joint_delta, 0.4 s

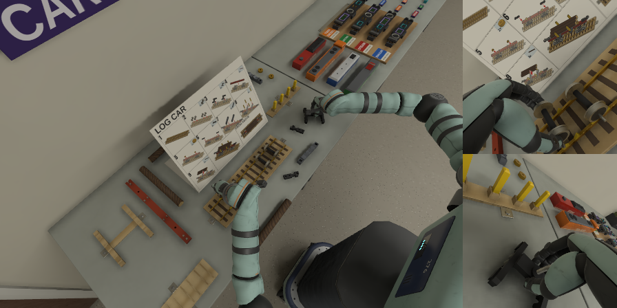R joints 49 65 -44 96 71 -106 124, 554 -397 875, 1 0 -100, 61 -79 0, 15, tips 13 26 104, 20 53 105, 6 53 105. L joints 55 29 -30 94 64 -112 80, 586 125 918, -5 0 -100, -100 0 5, 48, tips 13 -10 105, 20 -70 105, 6 -70 105. Torso joints 235. Base. Camera 361 311 1711, 35 -35 -87, -76 -65 -4

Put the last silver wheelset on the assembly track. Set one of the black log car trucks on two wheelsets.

R500500500500500500500486t502519493i499491497m500492496 L499502502501501500498485t501480497i499510499m500511498 B500500500
